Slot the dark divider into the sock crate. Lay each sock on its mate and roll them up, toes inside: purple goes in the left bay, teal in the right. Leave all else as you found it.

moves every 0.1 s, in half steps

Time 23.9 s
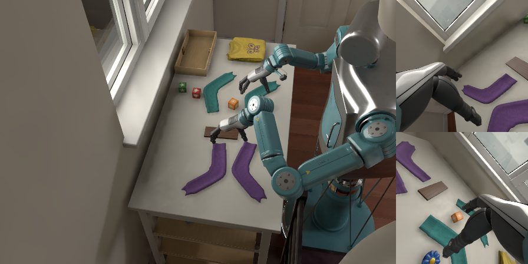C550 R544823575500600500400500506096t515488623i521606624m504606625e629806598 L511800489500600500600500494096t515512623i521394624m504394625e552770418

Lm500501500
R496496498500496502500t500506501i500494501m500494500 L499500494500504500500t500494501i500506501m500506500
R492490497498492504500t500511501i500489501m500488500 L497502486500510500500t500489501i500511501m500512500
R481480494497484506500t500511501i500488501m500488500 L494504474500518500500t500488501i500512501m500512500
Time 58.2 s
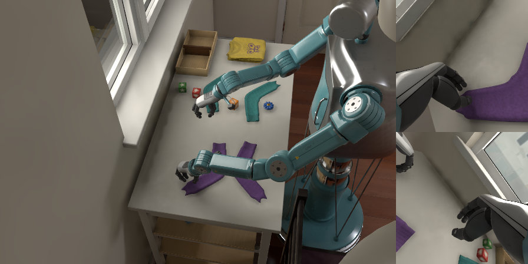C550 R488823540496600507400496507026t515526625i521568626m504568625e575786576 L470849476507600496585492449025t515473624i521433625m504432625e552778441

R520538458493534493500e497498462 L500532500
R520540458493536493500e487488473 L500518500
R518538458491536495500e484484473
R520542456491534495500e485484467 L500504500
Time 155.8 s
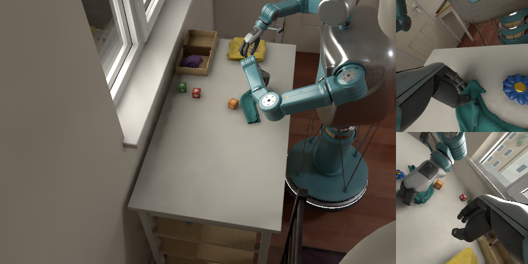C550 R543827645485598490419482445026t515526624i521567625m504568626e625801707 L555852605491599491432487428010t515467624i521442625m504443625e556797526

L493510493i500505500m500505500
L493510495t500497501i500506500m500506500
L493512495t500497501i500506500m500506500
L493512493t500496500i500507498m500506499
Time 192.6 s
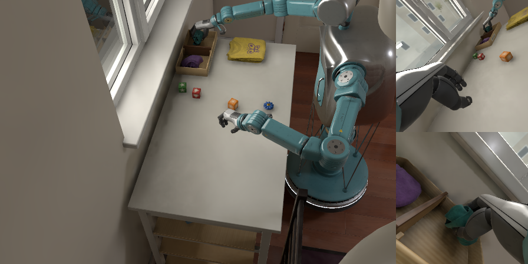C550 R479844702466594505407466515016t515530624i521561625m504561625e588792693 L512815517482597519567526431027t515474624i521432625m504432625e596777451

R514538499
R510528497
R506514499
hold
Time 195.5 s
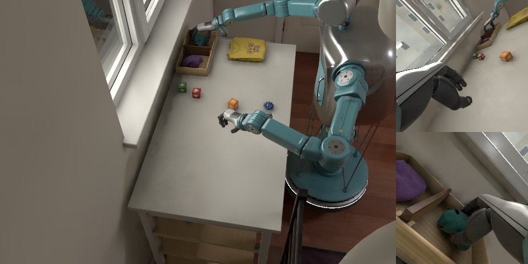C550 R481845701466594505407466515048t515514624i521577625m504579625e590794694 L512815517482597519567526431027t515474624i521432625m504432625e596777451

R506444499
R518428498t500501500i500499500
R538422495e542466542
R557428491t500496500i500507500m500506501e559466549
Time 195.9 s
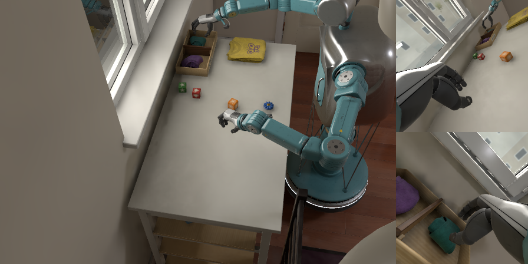C550 R485831701466594506407466515046t515515624i521576625m505577625e596789700 L512815517482597519567526431027t515474624i521432625m504432625e596777451

R581448487t500491500i500512500m500511501e577470551
R595468483
R585480486
R561488488
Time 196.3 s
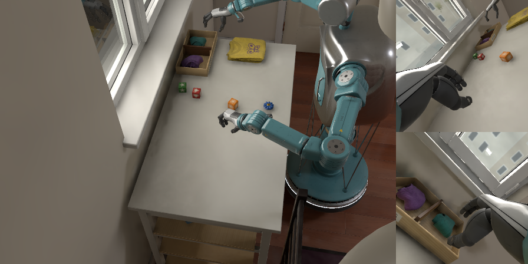C550 R503822698466594506407465515065t515507624i521587625m504587626e612783710 L512815517482597519567526431027t515474624i521432625m504432625e596777451

R532496493
hold
R502502500
hold
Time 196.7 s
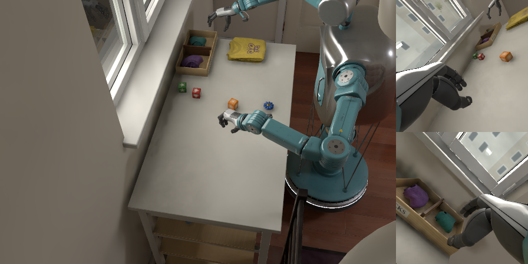C550 R507822697466594505407466515066t515506624i521587625m504588626e616781711 L512815517482597519567526431027t515474624i521432625m504432625e596777451

hold
hold
hold
hold
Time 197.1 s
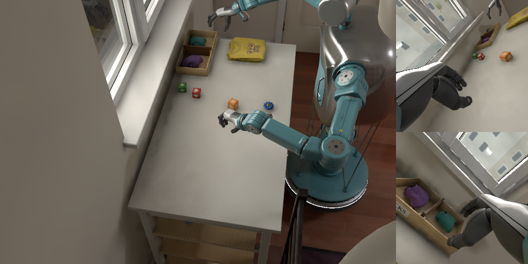C550 R507822697466594505407466515066t515506624i521587625m504588626e616781711 L512815517482597519567526431027t515474624i521432625m504432625e596777451

hold
hold
hold
hold
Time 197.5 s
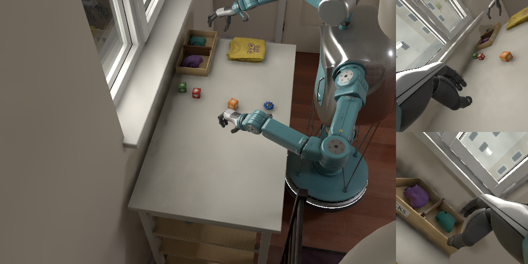C550 R507822697466594505407466515066t515506624i521587625m504588626e616781711 L512815517482597519567526431027t515474624i521432625m504432625e596777451

done
